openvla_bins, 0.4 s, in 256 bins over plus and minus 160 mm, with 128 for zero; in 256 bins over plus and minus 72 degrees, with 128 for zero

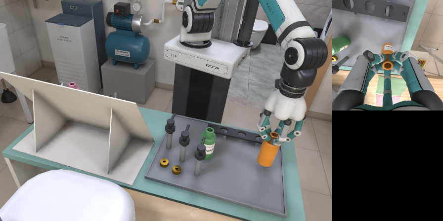R 307 74 754, -4 80 60, 47 54 -70, 21, tips 0 -18 146, 17 -6 146, 11 15 146, -11 15 146, -17 -6 145. Base. Camera 634, 5 -80 -60

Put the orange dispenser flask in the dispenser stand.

128 120 122 128 128 128 10 128 127 128 128 128 129 128 128 128 127 129 129 127 127 128 128 128 128
